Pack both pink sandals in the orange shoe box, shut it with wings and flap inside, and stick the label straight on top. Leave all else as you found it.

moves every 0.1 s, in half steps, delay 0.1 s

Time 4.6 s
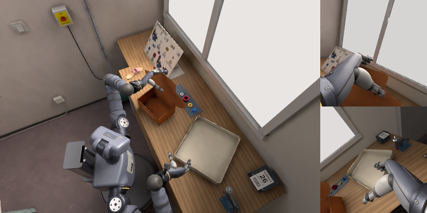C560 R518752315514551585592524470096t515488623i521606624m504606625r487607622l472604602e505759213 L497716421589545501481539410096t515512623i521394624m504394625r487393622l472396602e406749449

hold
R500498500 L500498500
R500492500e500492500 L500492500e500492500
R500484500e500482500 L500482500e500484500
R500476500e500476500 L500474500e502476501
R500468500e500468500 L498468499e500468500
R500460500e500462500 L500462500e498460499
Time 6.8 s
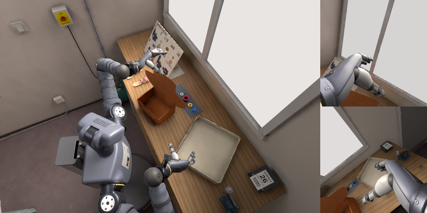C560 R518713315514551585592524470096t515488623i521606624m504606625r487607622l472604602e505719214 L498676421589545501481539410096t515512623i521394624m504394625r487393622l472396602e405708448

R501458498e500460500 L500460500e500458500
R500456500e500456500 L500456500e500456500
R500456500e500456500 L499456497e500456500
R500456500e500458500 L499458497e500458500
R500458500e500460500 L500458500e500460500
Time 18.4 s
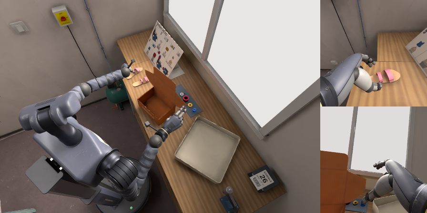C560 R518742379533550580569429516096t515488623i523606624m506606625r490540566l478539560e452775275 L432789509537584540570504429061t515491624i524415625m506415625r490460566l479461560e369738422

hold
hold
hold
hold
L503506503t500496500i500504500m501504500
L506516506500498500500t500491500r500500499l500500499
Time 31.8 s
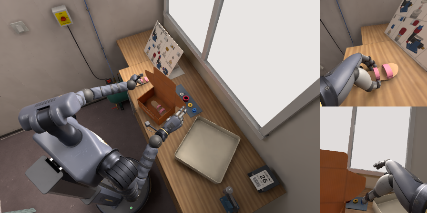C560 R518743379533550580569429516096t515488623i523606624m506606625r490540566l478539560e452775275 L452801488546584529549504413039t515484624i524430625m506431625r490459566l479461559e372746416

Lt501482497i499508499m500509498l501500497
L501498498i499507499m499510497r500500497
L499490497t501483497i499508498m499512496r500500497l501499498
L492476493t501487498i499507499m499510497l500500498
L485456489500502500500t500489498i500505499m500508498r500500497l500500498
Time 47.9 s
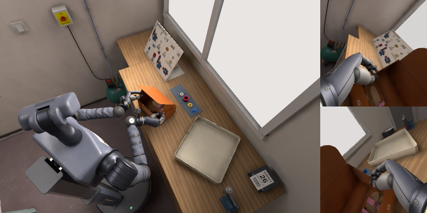C560 R495772394556534575579506439000t514540625i524552625m506552625r490543556l478542551e466773300 L458771434588529538542489410004t513464624i524446626m505445626r490457556l478459551e348765390

L499502502t501504500i500487500m501493500r500501504l500501503
Lt501502500i500493500r500503504l501503504
Lt501500500i500499500r500501506l501501505
Li500502500
Lr500500504
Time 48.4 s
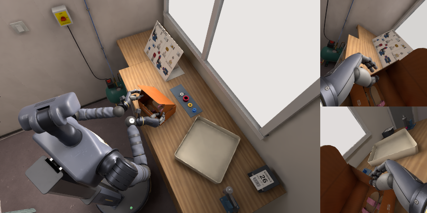C560 R495772394556535575579506439000t514540625i524552625m506552625r490543556l478542551e466773300 L458771434588529538542489410018t514469624i524436626m506437626r490460562l478461556e348765390

Ll500500502
Lr500500502
Ll500500502
Lr500500501l501500501
L499504497t501509500i500492500m500491500
L495510490t501517500i500484500m500483500e495508484
L487508481t500517500i500483500m500483500e488512467
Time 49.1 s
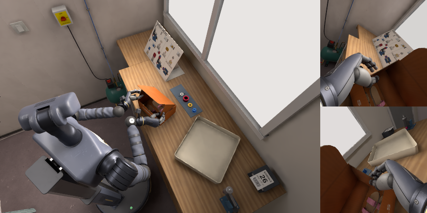C560 R495772394556535575579506439000t514540625i524552625m506552625r490543556l478542551e466773300 L457771434588529538542489410027t515474625i524432626m506432626r490460566l479461559e347766389

L478502476e480510466
R502504501498500499500 L470494475504502501500
L465490478507502504500
L466482489516506509500
L468472502527512515500
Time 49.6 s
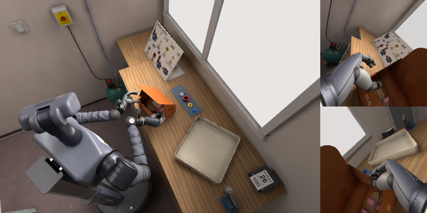C560 R495772394557534575578506438000t514540624i524552625m506552625r490543556l478542551e466773300 L450770428588530537541494409055t515488625i524418626m506418626r490460566l479461559e339765384

R501504503 L469460517537516523500e451460541
L474452529546518528500e453448554
L482446534549520531500e458442558
L493438534551522531500e467442556
L506430532551522529500e477444556
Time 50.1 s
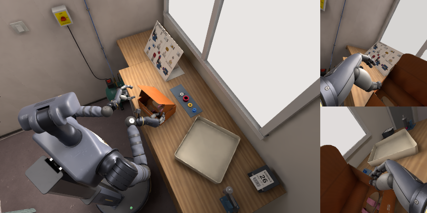C560 R495772394557534575578506438000t514540625i524552625m506552625r490543556l478542551e466773300 L443758434586537536522538410055t515488625i524418626m506418626r490460566l479461559e327751398

L518424529551522529500
L527422528551522531500
L529420528551522531500
L530420523548520528500
L534422513544518525500e512446548
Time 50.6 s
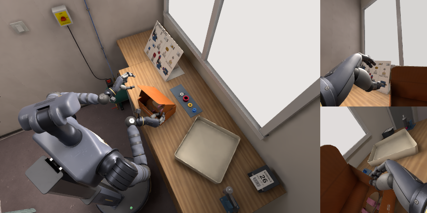C560 R495772394557534575578506438000t514540624i524552625m506552625r490543556l478542551e466773300 L449737442582543538488578439055t515488625i524418626m506418626r490460566l479461559e326737412

L541432497536514520500
L547446478523510514500
L550464464512506508500
L550480457
L540492461
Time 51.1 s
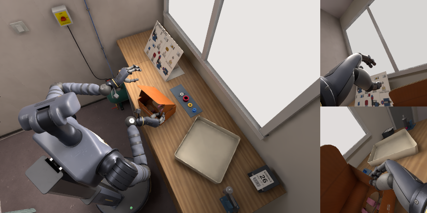C560 R495772394557534575578506438000t514540624i524552625m506552625r490543556l478542551e466773300 L460722437579545541471587461055t515488625i524418626m506418626r490460566l479461559e337734420

L528500473
L513502485
hold
Le499494504
hold
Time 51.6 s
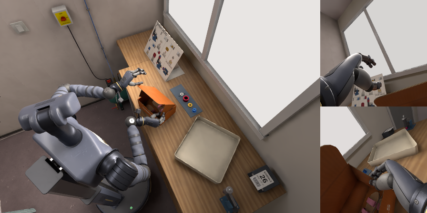C560 R495772394556534575579506438000t514540624i524552625m506552625r490543556l478542551e466773300 L465722431579545541471587461055t515488625i524418626m506418626r490460566l479461559e342736420

hold
L502502501
hold
hold
L500508500
L501516496499500502500
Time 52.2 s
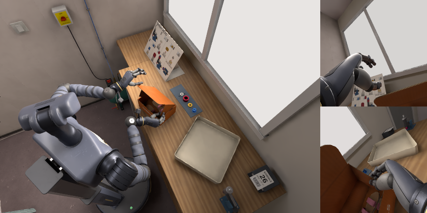C560 R495772394556534575579506438000t514540624i524552625m506552625r490543556l478542551e466773300 L465722431580545541471587461055t515488625i524418626m506418626r490460566l479461559e342736420

L499526491499502504500
L496534488496502507500
L490538486492504512500
L488542486488504517500
L492542487484504524500
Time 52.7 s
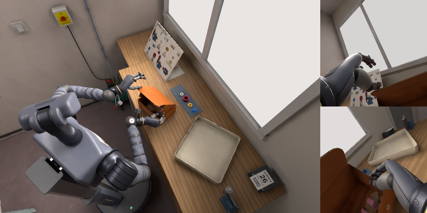C560 R495773394556535575579506438000t514540624i524552625m506553625r490543556l478542551e466773300 L463732428576554536462582457054t515487625i524418626m506418626r490460566l479461559e339736419

L497540491479506531500t500502500e501462523
L501540496474508536500e511450531
L506540500470510541500e520448534
Ri498493497m500492495 L511542506469510543500t501505500e531450533
L516542509470508541500t501506500e541454530
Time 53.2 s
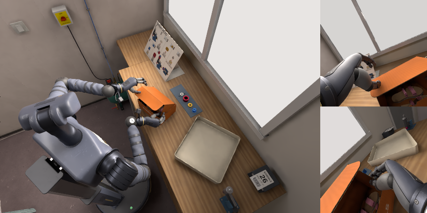C560 R495773394556535575579505438000t514540624i523552625m506553625r490543556l478542551e466773300 L464744426554583514435552445052t514485624i524418626m506418626r490460566l479461559e343724427

L518542510474508536500t502507500
L516538509480506529500
L512528508488504517500
L508516507494502506500
L503508503
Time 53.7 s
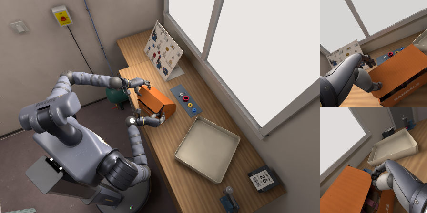C560 R496772394556535575579506438000t514540624i523552625m507553625r490543556l478542551e466773300 L467753428534594498423526442058t517491624i524418626m506418626r490460566l479461559e352719431

Rt507522491m499491495 Lt499500500
L500502500
Lt498499500
Lt498495500i500505500m500506500
L499504504504498495500t498494500
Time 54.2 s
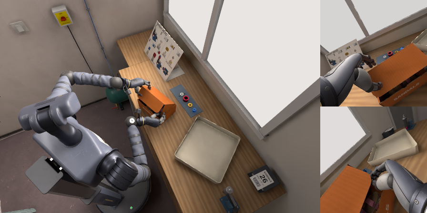C560 R495772394556535575579506438000t514541624i523552625m507553625r490543556l478542551e466773300 L467753428534594498423526442055t516490624i524419626m506419626r490460566l479461559e352719431

L498508506510496489500t499495500i500505500
L496512507515496480500t499495500i500501500m500501500
L495514509517494474500
L497514510519494475500i499503499m500503499
L500514506519494475500t499490499i499507499m500507498r500500498l500500498
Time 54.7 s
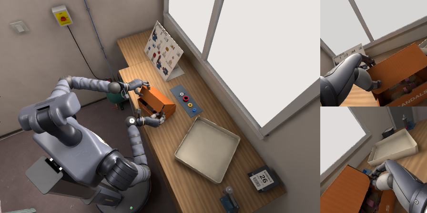C560 R495772394556535575579506438000t515541624i523552625m507553625r490543556l478542551e466773300 L467755430550586511432547443047t516485624i524423626m507423626r490460566l479461559e346728426

L503510503516496478500t500484497i499510498m499510497r500500497
L501508503511496485500t500490499i499506500m499506499r500500497l501500497
Lt500492499i500508499m500507499r500500497e496512492
Ri499494498m498490495 Lt500499500i500505500m500505500r500500497l501499498
L499504502500500500500t500501500i500504500m500503500r500500497l500500498
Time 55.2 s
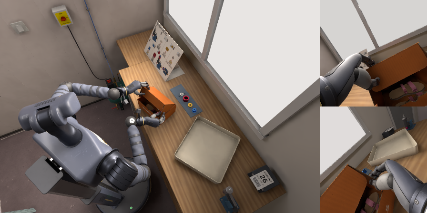C560 R495772394556535575579506438000t514541624i524552625m507553625r490543556l478542551e466773300 L468756431559578520440559446033t516476624i524428625m507428625r490460562l479461556e344734422

Lt500502500i500503500l500500498
Lt500503501i500502500m500501500r500499499l500499499
Ll500499500
Lt499503500i499501499r500499501l500500501
Rt505516494i499496498m499493496 Lm500501500r500500502l500501502
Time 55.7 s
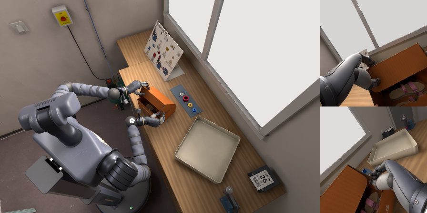C560 R495772394556535575579506438000t514541624i524552625m506553625r490543556l478542551e466773300 L467755431559578520440559447036t516479624i524428625m507428625r490459560l478460554e344734422

Rt501505499i500499500m500498499 Li500501500r500500502l500501502
Rt500499500i500501500m500501500 Lr500500502l501500502
Rt500498500i500502500m500502500 Lr500500502
Rt501497500i500504500m500503500 Lm499500500l500500502
Rt501496500i500505500m500504500 Lt500502501r500500501
Rt501494500i500507500m500506500r500499502l500500503
